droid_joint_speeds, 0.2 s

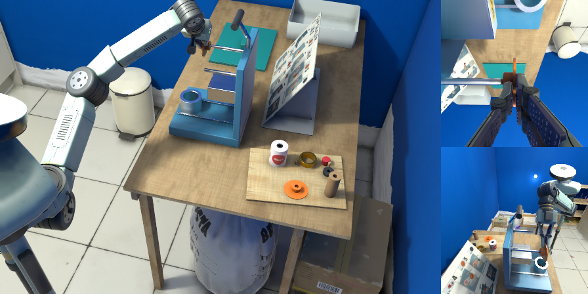R joints -39 115 72 58 108 94 131, 927 143 315, 53 32 -79, -52 85 0, 3. Torso joints 616. Base. Camera 18 -838 1196, 50 48 -72, 71 -70 2

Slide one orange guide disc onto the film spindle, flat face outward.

[0.08, 0.01, 0.03, -0.07, 0.01, -0.01, 0.00, 1.00, 0.000, 0.000, 0.000, 0.00]
